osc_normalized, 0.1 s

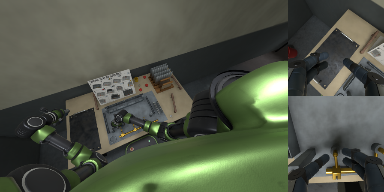R 355 114 73, 0 0 -100, 4 -100 0, 26, tips 0 -23 146, 12 21 146, -12 21 146. L 481 414 356, 32 30 -90, 57 -82 -6, 30, tips 0 24 146, 12 -23 147, -12 -23 147. Base. Camera 93 -23 1003, 44 -19 -88, -39 -92 0

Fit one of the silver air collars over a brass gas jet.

[0.007, -0.131, 0.038, 0.000, 0.000, 0.000, 0.45, 0.000, 0.000, 0.000, 0.000, 0.000, 0.000, 0.000, 0.000, 0.000, 0.000, 0.000, 0.000, 0.000, 0.000, 0.000, 0.52, 0.000, 0.000, 0.000, 0.000, 0.000, 0.000, 0.000, 0.000, 0.000, 0.000, 0.000, 0.000]
